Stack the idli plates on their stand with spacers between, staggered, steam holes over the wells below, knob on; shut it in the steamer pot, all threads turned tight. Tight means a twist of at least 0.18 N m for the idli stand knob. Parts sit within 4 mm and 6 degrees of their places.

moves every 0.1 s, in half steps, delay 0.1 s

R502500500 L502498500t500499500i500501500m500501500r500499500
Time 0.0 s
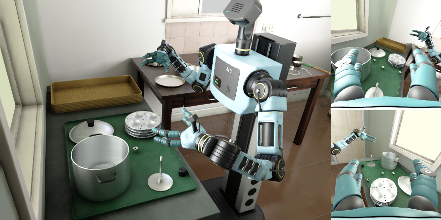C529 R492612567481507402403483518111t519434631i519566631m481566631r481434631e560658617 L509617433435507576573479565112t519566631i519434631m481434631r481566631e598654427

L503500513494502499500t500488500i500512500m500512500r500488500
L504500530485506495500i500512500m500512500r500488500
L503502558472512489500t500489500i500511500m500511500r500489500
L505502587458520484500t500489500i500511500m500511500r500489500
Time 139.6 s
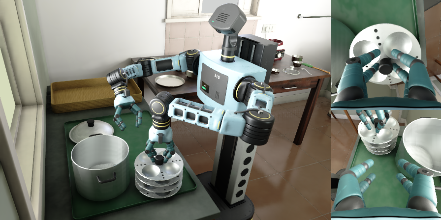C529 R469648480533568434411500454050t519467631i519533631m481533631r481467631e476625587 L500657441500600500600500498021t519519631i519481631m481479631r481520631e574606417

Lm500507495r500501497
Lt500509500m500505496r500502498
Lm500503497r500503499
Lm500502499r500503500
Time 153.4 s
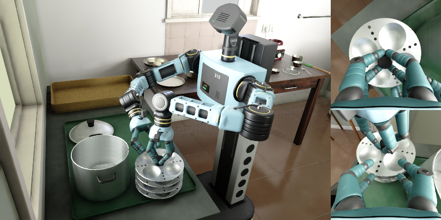C529 R490657454541558429413500450050t519467631i519533631m481534631r481467631e481633568 L500656436493597478405500531000t519506629i519490630m481487630r481510630e573603418

Rm500498500 L500506498500626502500
L500506498500612502500
L500506498498598502500
Rr500502500 L500506500498582502500
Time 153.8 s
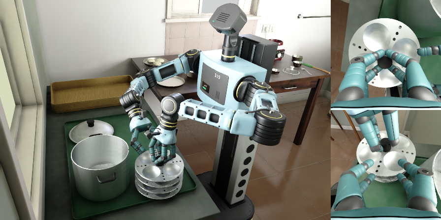C529 R490657453541558429413500450050t519467631i519533631m481534631r481467631e481633567 L500657436481597487444500583000t519505628i519491629m481487630r481510630e581604415

L500506500500570502500
Rm500497500 L500506500500556502500
L498506500500544502500
L498506500500530502500
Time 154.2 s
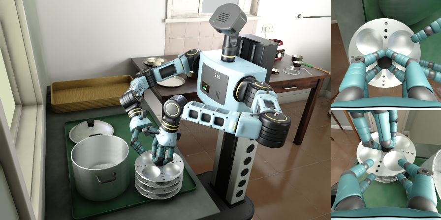C529 R490657453541558429413500450050t519467631i519533631m481534631r481467631e481633567 L500657436478597495477500597000t519504628i519495628m481487629r481510630e585606414

R505498497
Rm500497499 Lt499494497i500509495m500518492r500482491
hold
hold
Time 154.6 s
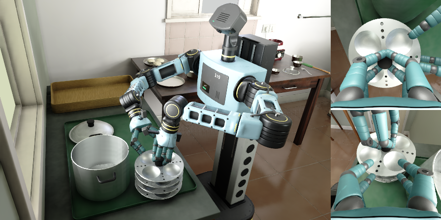C529 R490657453541558429413500450050t519467631i519533631m481534631r481467631e481633567 L500657436478597497486500599000t520504628i519497627m481486629r481510630e585606414

Rm500497500 L500506502i500509495m500518493r500483492
Rm500496500 Lt499495497
hold
Li500508495
R507496497 L500506502499504504500t499494497i500509495r500482491
L500506502499522504500t499493497i500510495m500520492r500481491
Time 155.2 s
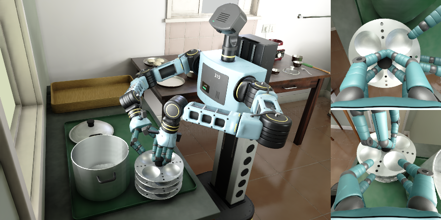C529 R490657453541558429413500450050t519467631i519533631m481533631r481467631e481633567 L500657436478597497486500599000t519505628i519497627m481486630r481510630e585606414

L500506502502540502500i500511494m500521491r500480490
L500506502502558502500e506500499
L500506502502564502500i500510494m500520491r500481490
R505496497m500497501 L499506504502558502500i500510495m500519492r500482491
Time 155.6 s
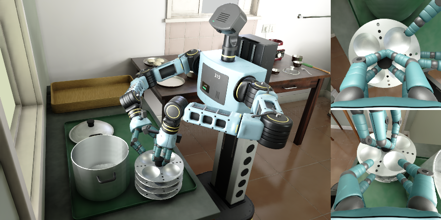C529 R490657453541558429413500451050t519467631i519533631m481533631r481467631e481633567 L500656436477597500501500600000t519505628i519496627m481486630r481510630e586606414

L499506504502548502500i500509495
L499506504502532502500t499494497m500518493r500483492
hold
Rm500499500 Lt499496498i500509495m500517493
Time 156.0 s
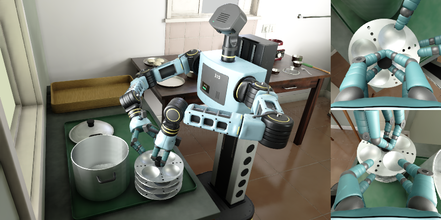C529 R490657453540558429413500451050t519467631i519533631m481531631r481467631e481633567 L500657435479597507528500596000t519503628i519496628m481486629r481510630e586606414

hold
Rm500501500 Li500508496m500517494r500484493
hold
L499506506501502504500
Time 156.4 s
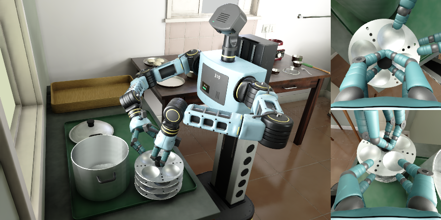C529 R490657453540558429413500451050t519467631i519533631m481531631r481467631e481633567 L500657435479597507530500595000t519503628i519495628m481486629r481510630e586606414

L499506506501504504500t499497498m500516494r500485493
R505496497498496500500m500501500 L499506506501510504500i500508495
R503496497498494500500 L499506506502520502500
R503496497498492500500 L497506503502536502500
R501496494498492500500m500501501 L497506505502548502500t499496498i500510494m500517493r500484492
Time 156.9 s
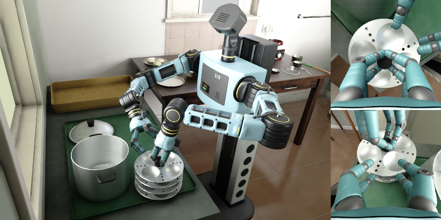C529 R490657453541558430413501450050t519467631i519533631m481532631r481468631e481633567 L500657435479597508534500594000t519503628i519494628m481486629r481510630e586606414

Rm500502501 L497506505501558504500i500512494m500518493r500482492
R501496494498494500500 L499504506503562505500t499495497i500512493r500482491
R503496495498494502500m500503501r500501500 L499504506503562503500m500518493
R503496497498494502500r500500501 L498504508503560503500
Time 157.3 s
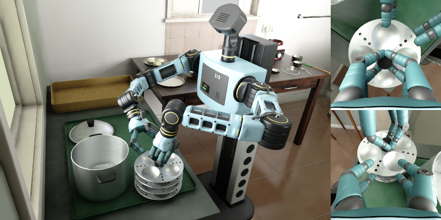C529 R490657453543558431415501448050t519467631i519533631m481532631r481468631e481633565 L500657435481598512553500585000t519503627i519494628m481486629r481511630e585607414

R503496497496494501500r500500501 L496504507503552503500t499496498i500513493r500481491
Rm500504501r500501500 L496504509503544503500
Rm500505501 Li500514493m500518493r500479490
Rr500501499
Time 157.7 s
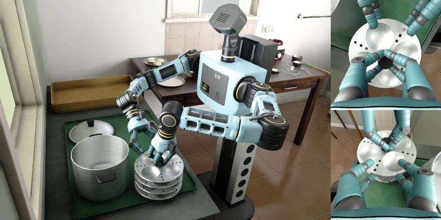C529 R489657452544558431416501446050t519467631i519533631m481531631r481466632e481633565 L500657435486597518576499565000t520502627i519493629m481488628r481512630e584608415

R507496497m500506501 L500504510
L500504510502506502500i500513493m500516494r500480491
Rr500501500
Rm500505501
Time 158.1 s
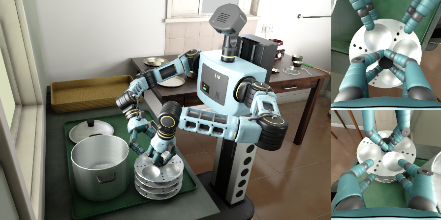C529 R489657452545558431416500446050t519467631i519533631m481532631r481467631e481633565 L500657435487597519580499560000t520502627i519493629m481489628r481512630e583608415

R507496497498498500500 Lt499497499m500514494r500481491
Lt499498499i500512494
R504496501 L500504508
R503496507 L501504506
R496496516 Li500511494m500513495r500482492
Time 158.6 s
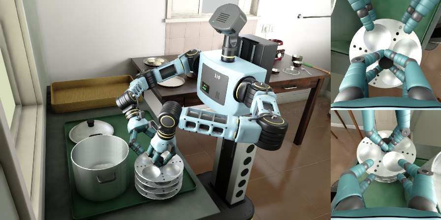C529 R489657452545558432416501446050t519467631i519533631m481534632r481467631e481633565 L500657435487597519581499559000t520502627i519493629m481489628r481512630e583608415

R490496526m500503500 L501504504502502502500
R483498539
R477500548m500499499
R476500550m500497499
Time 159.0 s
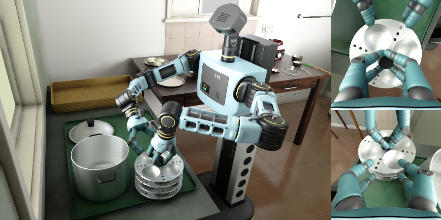C529 R488657455545557431416500445050t519467631i519533631m481537632r481467631e481633568 L500657435487597519581500559000t520502627i519493629m481489629r481512630e583608415

R477500548m500497499r500499500
R481500541
R486500534m500498500
hold
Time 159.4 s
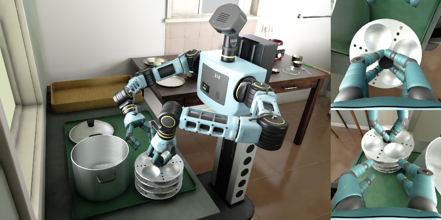C529 R484657463545557431416500445050t519467631i519533631m481534631r481467631e479634574 L500657435487597519581500559000t520503627i519493629m481489629r481512630e583608415

R495498511
R499498506
hold
hold
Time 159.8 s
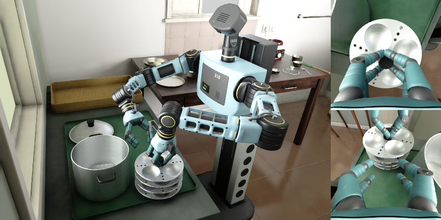C529 R483657465545557431416500445050t519467631i519533631m481533631r481467631e479634576 L500657436487597519581500559000t520503627i519493629m481489629r481512630e583608415

hold
R511500488500504500500 Lt498495497i500515492m500517492r500478489
R520500474500508500500 Lt498490494i500523486m500525487r500470483
R532498460500512500500 Lt498489494i500524485m500526486r500469482
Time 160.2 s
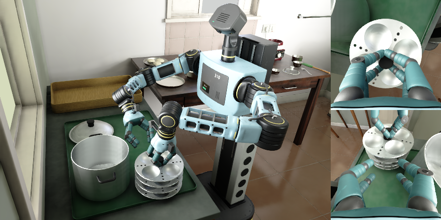C529 R483657464545557431416500446050t519467631i519533631m481533631r481467631e479634576 L500657436487597519581500559000t520503627i519493629m481489629r481512630e583608415

R537498453500514500500 Lt498489493m500526485
R537498453500514500500
R534498457500514500500
R524500468
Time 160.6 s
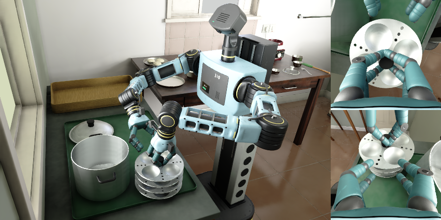C529 R488657458541557429413500451050t519467631i519533631m481533631r481467631e480634572 L500657436487597518581500559000t521501626i519494628m481489628r481512630e583608415

R515498481
R508500492
R505498495 L500504502
Rr500501500
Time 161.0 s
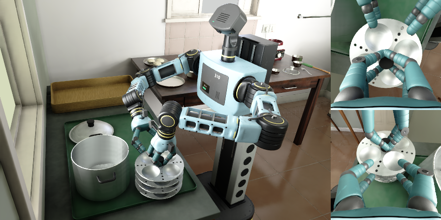C529 R491657454537557427411501455050t519467631i519533631m481533631r481466631e480633570 L500657436487597518581500559000t521501626i519495628m481490628r481512630e583608415

R505498495
hold
R503498495 L499504504503502503500
L499504504503508503500
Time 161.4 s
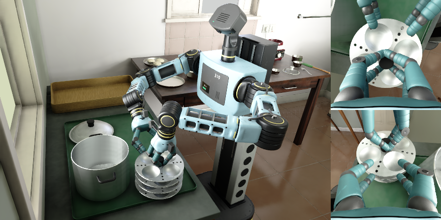C529 R491657454537558427411501455050t519467631i519533631m481533631r481466631e480633569 L500657435487597518581500559000t521501626i519495628m481490628r481512630e583608415

Rr500502501 L499504504503518503500
R505498497 L499504504503530503500
L499504504503540503500
Rm500501501 L499504504503546503500e487498503
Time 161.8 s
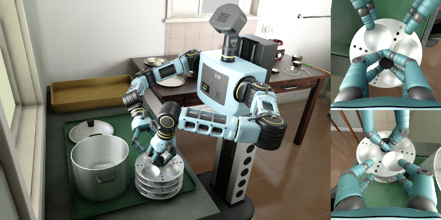C529 R491657453537558427411501455050t519467631i519533631m481532631r481465631e480633569 L500657435489597520586499551000t521500626i519494628m481490628r481512630e582608415

Rr500504500 L499504506503550503500
Rr500505500 L499504506503550503500
Rm500503501r500506499 L499504506503548503500
Rm500503501r500506499 L497504505503544503500
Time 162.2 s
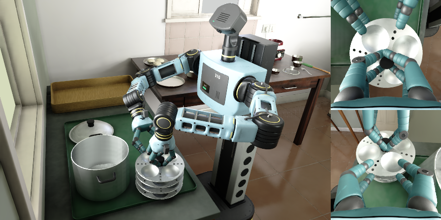C529 R491657453537558427411501455050t519467631i519533631m481531631r481465632e480633569 L501657435494597522595499530000t521500625i519494629m481491628r481513631e580607415

Rm500504501r500506499 L496504507503538503500
L496504507503530503500
Rm500503500 L496504507503524503500
hold
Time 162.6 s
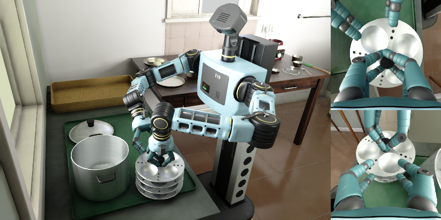C529 R491657453537558427411501455050t519467631i519533631m481533631r481466631e480633569 L500657435498597522599499513000t522500625i519493629m481492628r481513631e578608416

Rr500506499
hold
Rr500507499
hold
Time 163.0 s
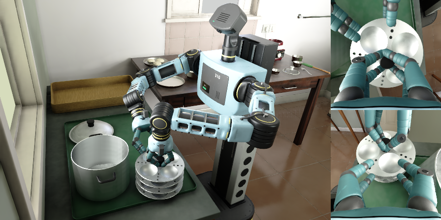C529 R491657453537558427411501455050t519467631i519533631m481534631r481466631e480633569 L500657435499597522600499509000t522499625i519493629m481493628r481513631e577608416

Rm500501500
Lt500509505i500524484m500504497r500468481
Lt501520507m500493500
Rm500500501 Lt500522508m500494499
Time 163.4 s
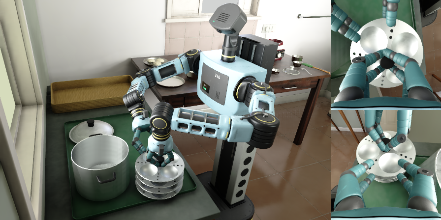C529 R491657453537558427411501455050t519467631i519533631m481534631r481466631e480633569 L500657435499597522600499508000t522503627i519494629m481492627r481513631e577608416

Rr500507500 Lt500523506m500493500
Lt500515502m500491501r500469482
Rm500498500 Lt500503499m500490502
Lt500495498m500496502r500470482
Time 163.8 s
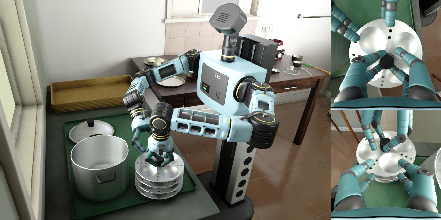C529 R491657453537558427411500455050t519467631i519533631m481535632r481468631e480633569 L500657435499597523600499508019t522528634i519493629m481484627r481512630e577608416

hold
Rm500497500
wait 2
R499498506m500496499r500505499 L503496503i500513493m500502500r500484493
R494498517 L506490499i500501500m500499500r500501500
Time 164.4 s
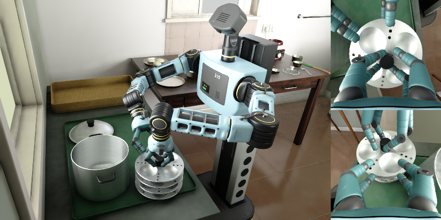C529 R491657453537558427411500455050t519467631i519533631m481535631r481468631e480633569 L500657435499597523600499508013t522522632i519493629m481481629r481512630e577608416

R488498528498500500500 L508490500t500503500i500498500m500497500r500502500
R481498539m500498500 L506492499502498502500t500505500i500497500m500494500r500504500
R479498547m500501500r500498500 L506494499500472502500t499508500i500485500m500490501r500512500
R479498549r500496501 L504496501498442500500t498504499i500483500m500493501r500515500
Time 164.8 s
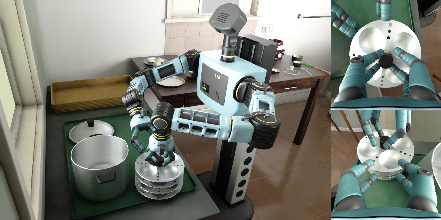C529 R489657456537557427411500455050t519467631i519533631m481531631r481472630e479633572 L501656435499597524600499507020t522525632i519489630m481479629r481514630e578608416

R482498545r500495501 L504498501496406499500t497501499i500482500m500497501r500511500
R483500539 L502498502495384497500i500491500m500500501r500505500
R484500533 L501498504495370497500t498499500i500498501e526488496
R488500526 L501498504495364497500t499499500m500500501
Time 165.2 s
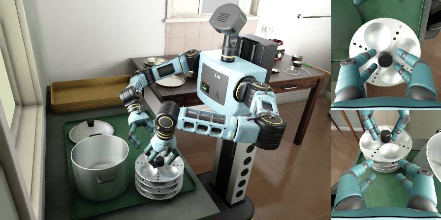C529 R486657463537557427411500455050t519467631i519533631m481532631r481468631e479634579 L501656435490598520589500545041t520528631i519471630m481473630r481527631e582608415

L501498504497362495500
R498498510 L501498504497364495500i500501500
L501500504499374496500
L501500504499390496500
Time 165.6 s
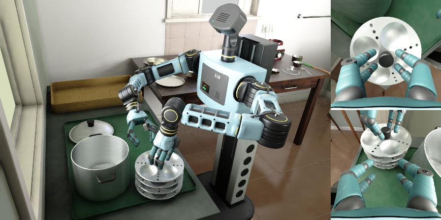C529 R485657466537557427411500455050t519467631i519533631m481532631r481467631e478634581 L501656435483598509545500590039t519527631i519472631m481473631r481527631e585606414

L502500502498424498500
L502498502
hold
hold
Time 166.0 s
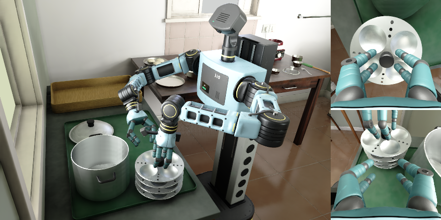C529 R484657466537557427411500455050t519467631i519533631m481532631r481467631e478634581 L501656435484599499491500600038t519527631i519473631m481473631r481527631e584605415

hold
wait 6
R505500495 L499502504500498500500t500494500i500505500m500505500r500496501
R509500486500502500500 L497504503
R515500479 Lt500494500i500505500m500505500r500496500
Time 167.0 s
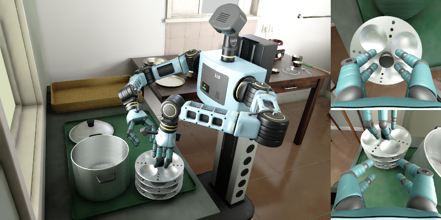C529 R485657466537557427411500455050t519467631i519533631m481532631r481467631e478634581 L501656435484599498487500599036t519526631i519473631m481474631r481527631e583605415

R517498477500504500500 L499502504t500494500i500505500m500505500r500495500
R518498475 L502500502502500500500t500494500i500505500m500505500r500495500
R518498475500504502500 Lt500494500i500505500m500505500r500495500
R518498475 Lt500494500i500505500m500505500r500495500
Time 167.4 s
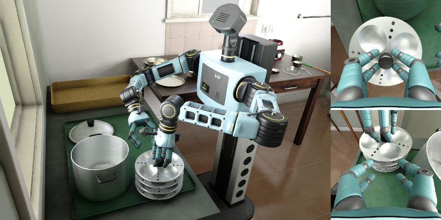C529 R487657462536557427410501456050t519467631i519533631m481532631r481467631e479634578 L500657435484599498486500599022t519518631i519480631m481480631r481521631e583605415

R518498475 Lt500494500i500505500m500505500r500495500
R518498475498504500500 Lt500494500i500505500m500505500r500495500
R518500475 Lt500494500i500505500m500503500r500495500
R517500477500504500500 Lt500494500i500505500m500500499r500495500
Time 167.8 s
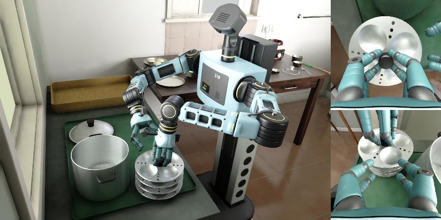C529 R489657459535557426410500457050t519467631i519533631m481532631r481467631e479634575 L500657435484599498486499599011t519512631i519485631m481484631r481516631e583605415

R515500479 Lt500499499i500505500m500500499r500500499
R512498482 Lt500495497i500506498m500509497r500493497
R509498488 Lt500487494i500517492m500521492r500482492
R508498492 Lt500483491i500522487m500526488r500475488
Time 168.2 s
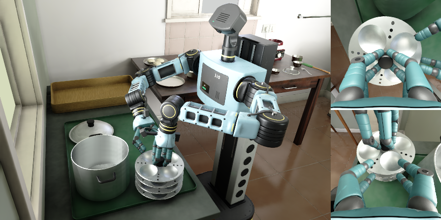C529 R491657454534557426409500459050t519467631i519533631m481532631r481467631e480633571 L500657435484599498486499599003t519509631i519489631m481484631r481514631e583605415

R508498494 Li500520489
R506498493
R504498491498498500500m500500501 Lt499485492i500522487m500527486r500475487
R502498490498496500500 Lt499484491i500525485m500530483r500473484
